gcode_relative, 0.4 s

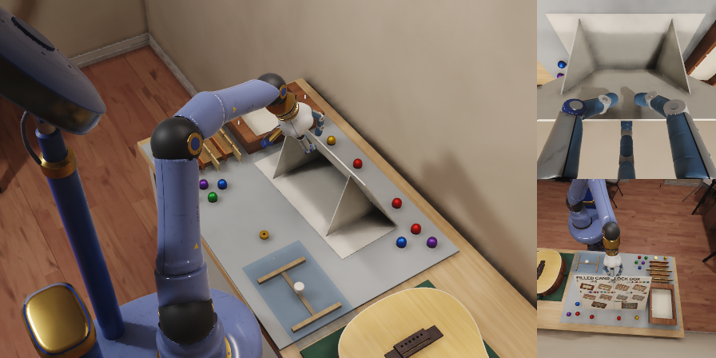R 569 310 258, 50 2 -87, 40 88 25, 28, tips 0 -23 146, 19 11 146, -19 11 146. Base. Camera -175 -678 1441, 36 58 -73, 85 -53 0

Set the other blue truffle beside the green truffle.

G91 G1 X0.0 Y0.0 Z0.0 A0.0 B0.0 C0.0 S15.0
M100 (thumb) 0.0 6.3 0.0
M100 (index) -5.3 -2.4 0.3
M100 (middle) 5.3 -2.4 0.3
